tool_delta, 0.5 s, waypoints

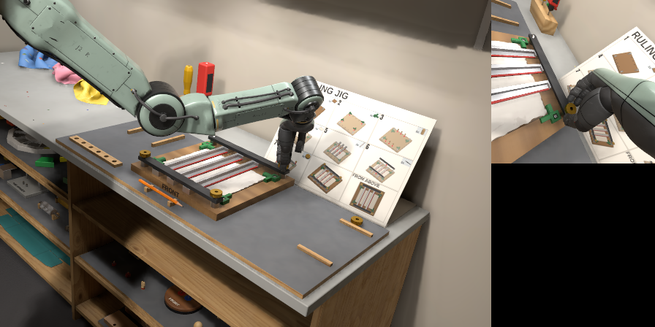R 173 565 1256, 0 100 -1, 9 1 100, 30, tips 20 32 148, 31 80 150, 8 81 150, -13 49 79. Base. Camera 1406, 5 42 91, 99 -12 0

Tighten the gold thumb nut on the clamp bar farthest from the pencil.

R499500501500501512480t499506500i500497499m500498499r500500500 B500500500
